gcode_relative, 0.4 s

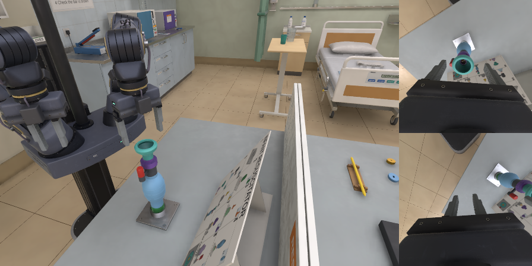R 402 -249 325, 0 0 -100, 58 82 0, 34. L 529 -78 309, 1 0 -100, 20 98 0, 92. Base. Camera 967 -387 625, -53 66 -53, 80 60 -3

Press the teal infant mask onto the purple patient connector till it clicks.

T1 G91 G1 X-0.4 Y0.4 Z0.2
T2 G91 G1 X-49.5 Y44.2 Z38.6
